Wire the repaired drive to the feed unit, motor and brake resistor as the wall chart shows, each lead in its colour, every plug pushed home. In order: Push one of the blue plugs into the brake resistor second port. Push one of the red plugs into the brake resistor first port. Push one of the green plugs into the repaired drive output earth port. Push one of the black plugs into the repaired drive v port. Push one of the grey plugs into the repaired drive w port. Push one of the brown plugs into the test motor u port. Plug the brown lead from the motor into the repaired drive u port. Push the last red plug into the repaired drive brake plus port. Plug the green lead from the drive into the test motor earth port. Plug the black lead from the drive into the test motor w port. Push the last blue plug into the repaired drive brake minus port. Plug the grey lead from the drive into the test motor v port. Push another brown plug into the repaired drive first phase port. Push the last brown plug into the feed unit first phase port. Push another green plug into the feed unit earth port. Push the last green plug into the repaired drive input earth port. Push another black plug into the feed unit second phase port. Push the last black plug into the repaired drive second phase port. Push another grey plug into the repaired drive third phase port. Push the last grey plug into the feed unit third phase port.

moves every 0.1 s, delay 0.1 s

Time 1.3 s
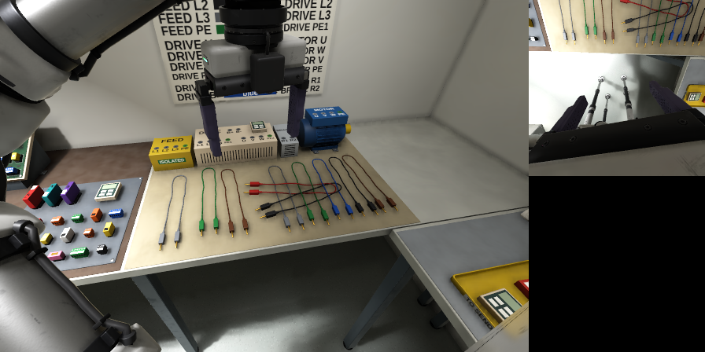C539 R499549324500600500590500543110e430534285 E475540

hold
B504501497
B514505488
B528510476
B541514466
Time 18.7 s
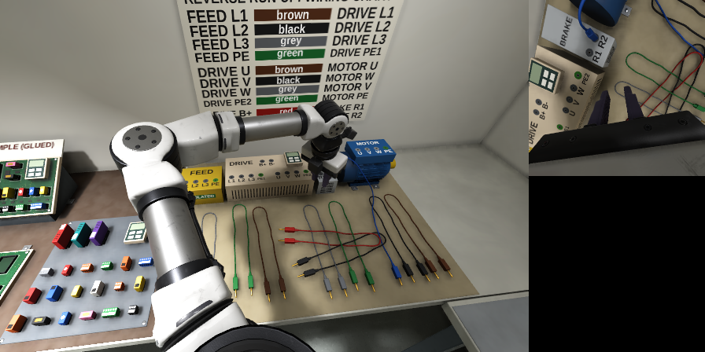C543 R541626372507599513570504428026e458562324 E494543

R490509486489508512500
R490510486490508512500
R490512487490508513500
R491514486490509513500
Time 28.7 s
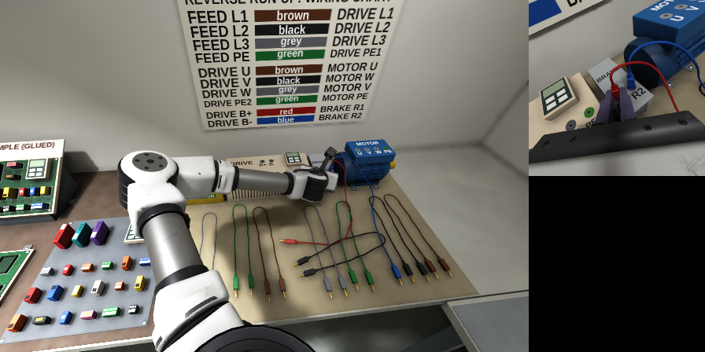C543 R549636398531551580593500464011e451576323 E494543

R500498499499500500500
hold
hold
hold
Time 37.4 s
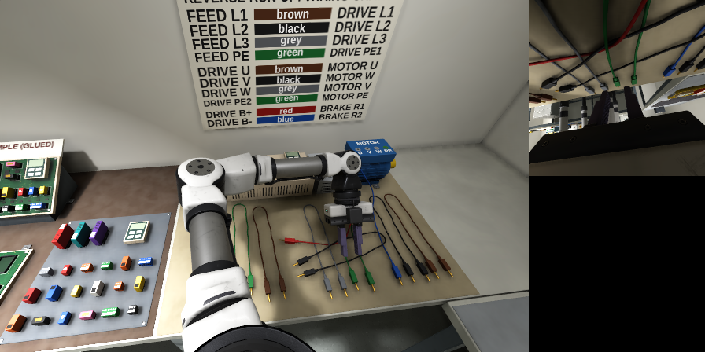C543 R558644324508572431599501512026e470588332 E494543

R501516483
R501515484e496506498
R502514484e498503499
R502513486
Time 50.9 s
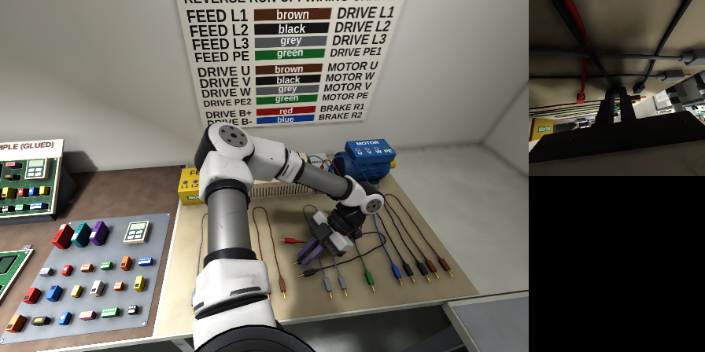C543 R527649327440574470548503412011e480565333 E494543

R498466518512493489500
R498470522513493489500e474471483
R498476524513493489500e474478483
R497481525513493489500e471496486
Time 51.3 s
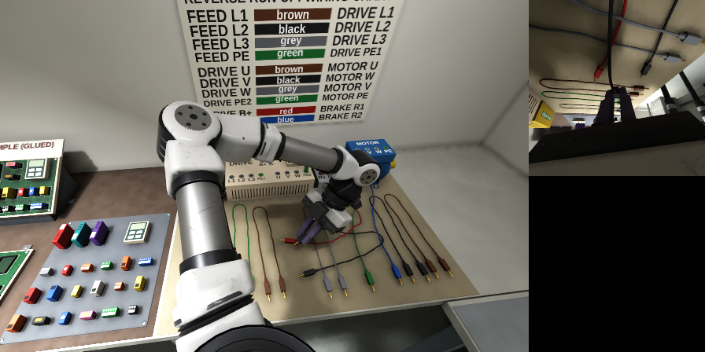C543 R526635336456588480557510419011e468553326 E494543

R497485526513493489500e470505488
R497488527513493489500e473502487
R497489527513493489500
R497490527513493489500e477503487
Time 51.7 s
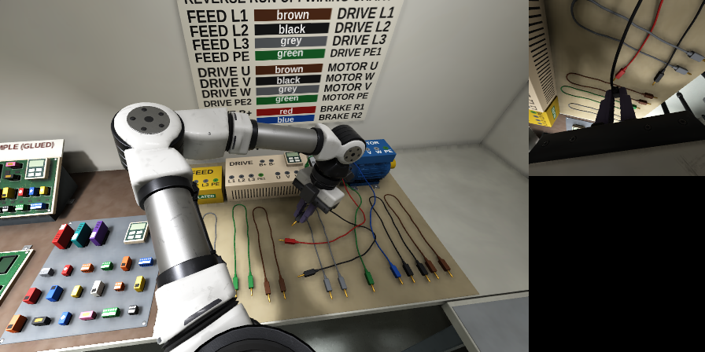C543 R524629347473596494568515428011e456554320 E494543

R497490527513493489500e476515490
R497490528513493489500e477516490
R498490528514493489500
R498490528514493489500
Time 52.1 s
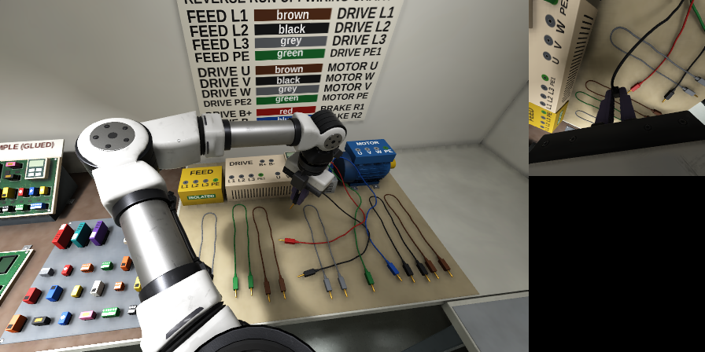C543 R523624359489599511577516439011e447559316 E494543

R498489527513493489500
R497489528513493489500
R497490528514493489500
R497490528514493488500
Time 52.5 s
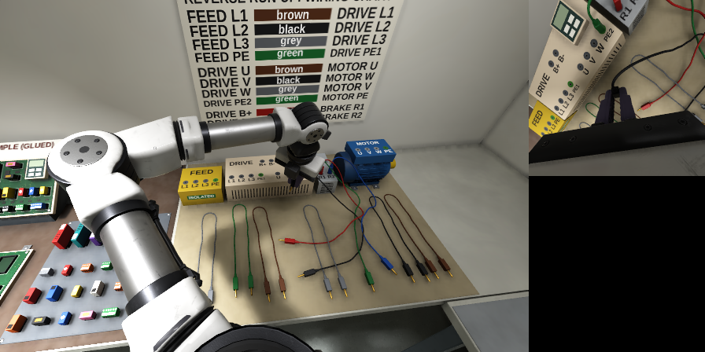C543 R522620371502595530586514450011e440561311 E494543

R498489527513493488500
R498489527513493489500
R498490528513493489500
R498491528514493489500
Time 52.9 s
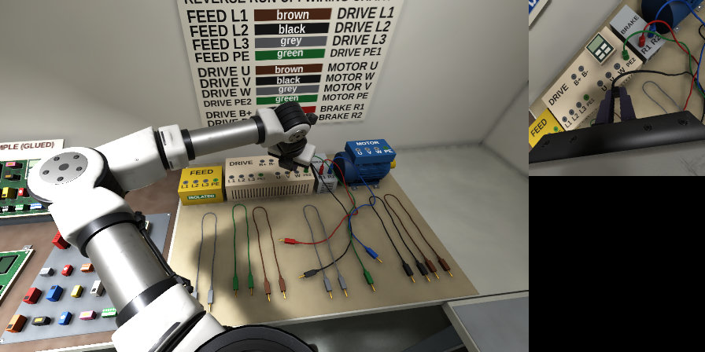C543 R521615383514586549592507462011e435566307 E494543

R497495526513493489500
R498506521512494490500
R499517516510495492500
R500525508506497495500
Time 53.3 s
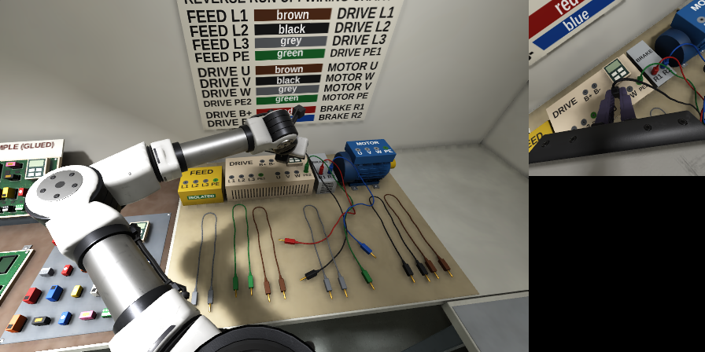C543 R520616393520573565596499472011e432575306 E494543

R501526502e500522501
R500517499e499514502
hold
hold
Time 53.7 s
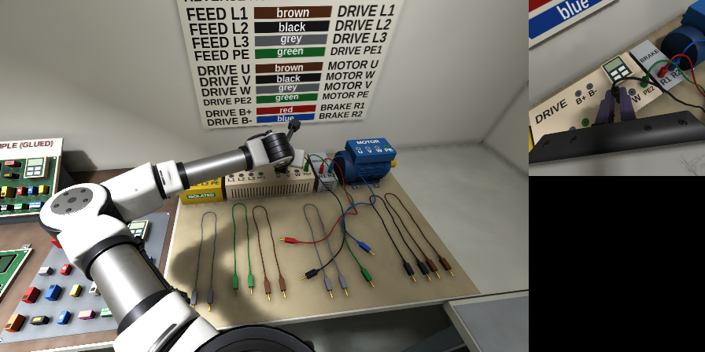C543 R520623394521570568596497473011e432580305 E494543

hold
R500506500499500501500
R501510499499500502500
R501510499499500502500
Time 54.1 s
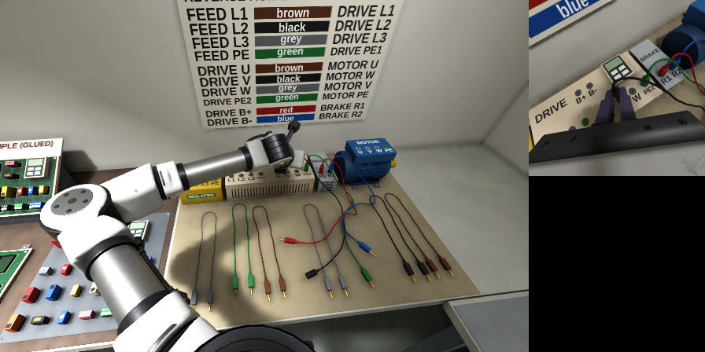C543 R520625394520571568596498473011e432580306 E494543

R500508499
R499508500
R500508500
hold
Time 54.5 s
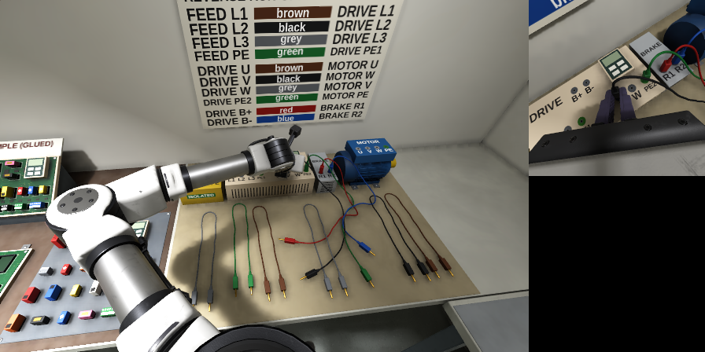C543 R520628394520571567596499473011e432582307 E494543

R500503500
hold
hold
R500508501
R501513501
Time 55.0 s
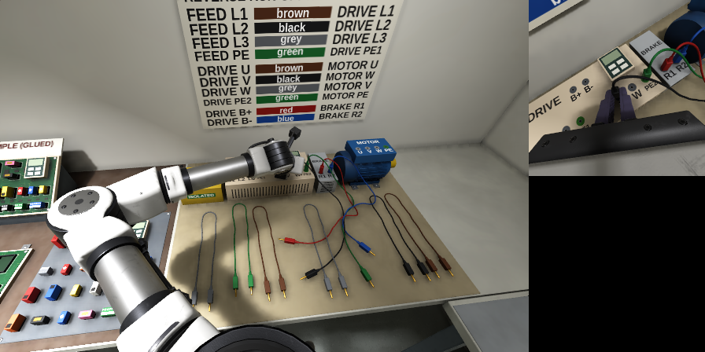C543 R520629394520571568596499473011e432582307 E494543

R501513501499500500500
R501515502498500501500
R501516502
R501514502
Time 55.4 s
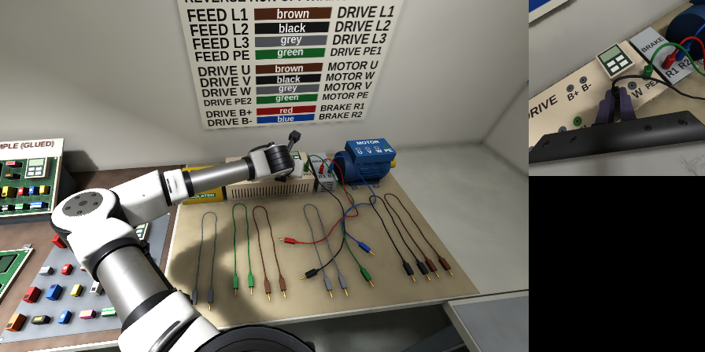C543 R520631395519571568596499473011e433584307 E494543

hold
R501513502
R501509501
R500505501499500500500
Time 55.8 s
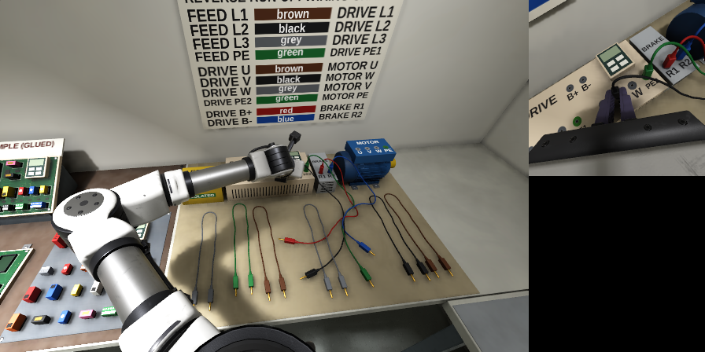C543 R520631395519571568596499473011e433583307 E494543

R500501500
R500499500
R501498500
hold
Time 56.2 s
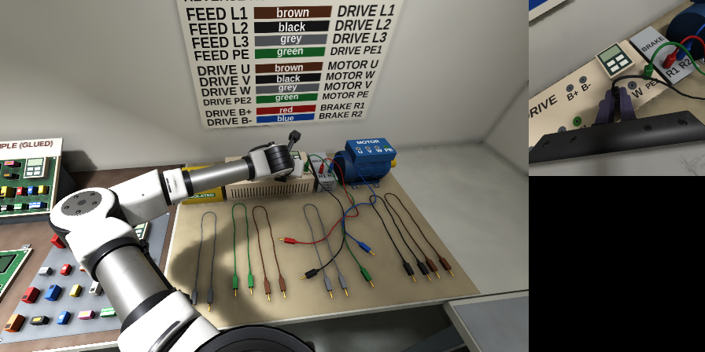C543 R520631394519571567596499474011e433583307 E494543

hold
R500498500501500499510
R500498500501500499509
hold
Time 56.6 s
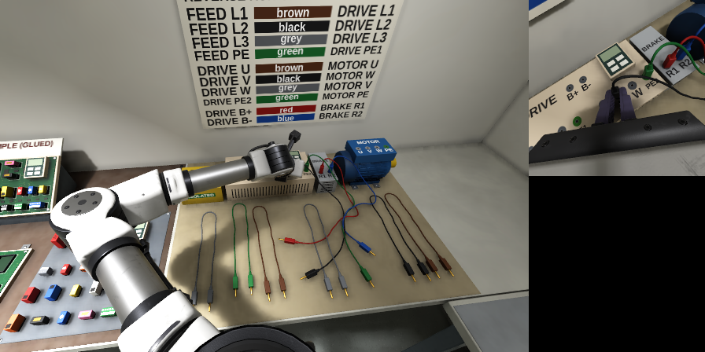C543 R520631394519571568596499474011e432583306 E494543

hold
hold
hold
R498496495
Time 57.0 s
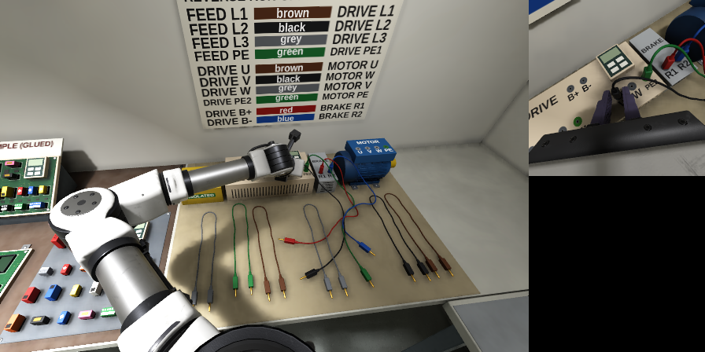C543 R520631394519571568596499474020e432583307 E494543

R496486486
R495479478498500501500e491487489
R497479472495499501500
R502484471491498501506
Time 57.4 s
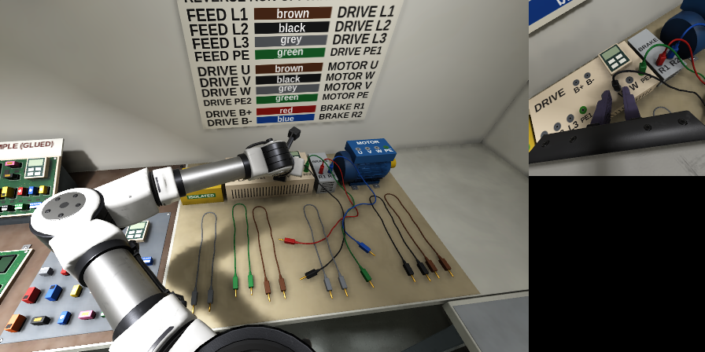C543 R519624385519573566597499474020e429578303 E494543

R506490471487497502500
R509496472484496503500
R511501474482496503500
R512502477482496503500
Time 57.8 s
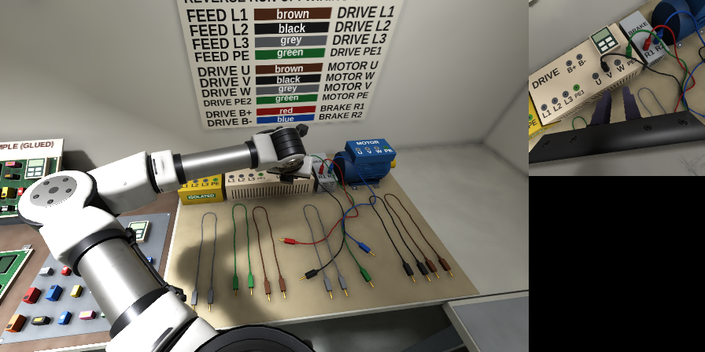C543 R522621373513586549598497480026e433570306 E494543

R512502477482496503500
R512502476483496503500
R512503476483496502500
R512503477483496502500
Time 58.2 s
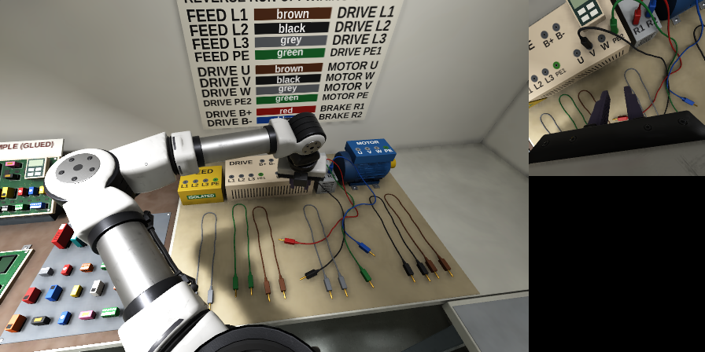C543 R527622363507596526599496487026e440566312 E494543

R512504477482496503500
R512505476482496503500
R512506476483496502500
R512507476483496501500
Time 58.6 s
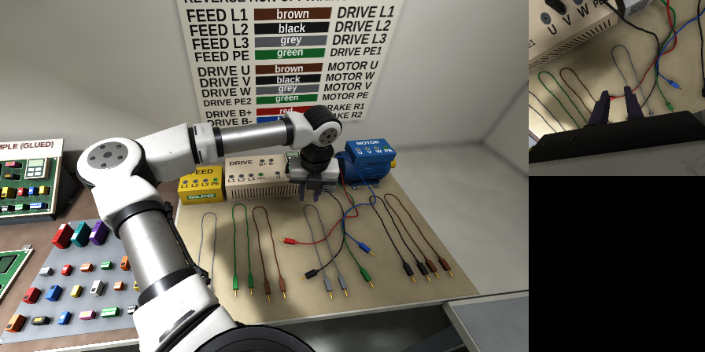C543 R532624353503600500600497494026e447566318 E494543

R513508476482496501500
R513509476482496502500
R512511476483496501500
R512512475483496500500
